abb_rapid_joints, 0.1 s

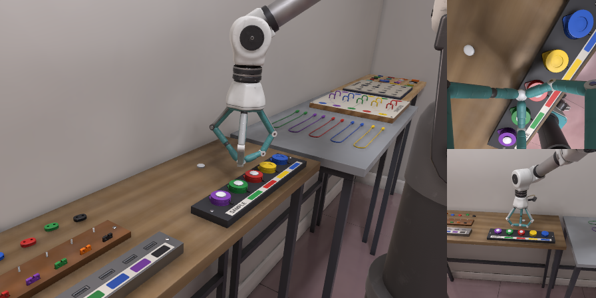R joints 75 64 -114 96 -102 55 39, 410 -335 31, -1 0 -100, -100 2 1, 13, tips 0 -12 166, 12 7 167, -11 6 167. Torso joints 509. Base. Camera 21 338 374, 51 -78 -35, -82 -56 6
MoveAbsJ [75.3,63.7,-113.5,96.0,-102.0,55.1,38.9], vmax, fine, tool0;
g_MoveTo 13.0;
Set_thumb [0.0,-11.9,166.5];
Set_index [11.8,7.1,167.5];
Set_middle [-11.3,6.5,167.3];
Set_torso [508.6];
Set_base [0.0,0.0,0.0];

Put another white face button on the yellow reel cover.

MoveAbsJ [74.7,69.5,-113.7,96.5,-102.1,53.6,33.7], vmax, fine, tool0;
g_MoveTo 0.0;
Set_thumb [0.0,-2.3,161.7];
Set_index [-4.2,-1.9,157.5];
Set_middle [4.7,-0.5,157.3];
